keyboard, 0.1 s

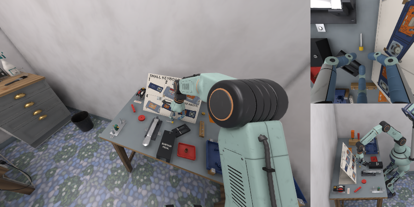R 141 550 481, -1 100 1, 76 0 65, 33, tips 0 -25 147, 21 12 147, -21 12 147. Base. Camera 617, 0 66 75, 100 0 0

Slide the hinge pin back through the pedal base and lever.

> a1 f16 s1 x5 thumb 0 3 -1 index -4 -2 -2 middle 3 -1 -1
